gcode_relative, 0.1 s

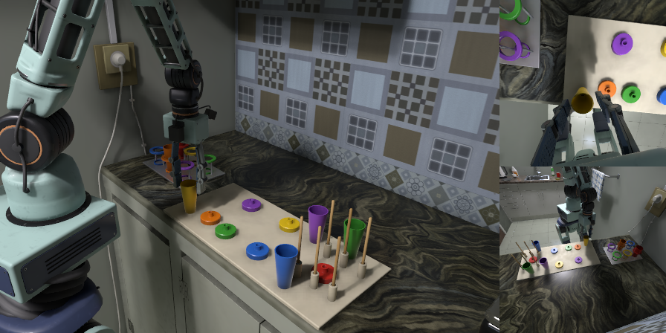R 357 -90 99, 0 0 -100, 1 -100 0, 60. Base. Camera -378 -642 560, 81 41 -42, 46 -89 2

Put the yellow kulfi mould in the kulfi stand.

G91 G1 X0.0 Y0.0 Z0.0 A0.0 B0.0 C0.0 S40.3
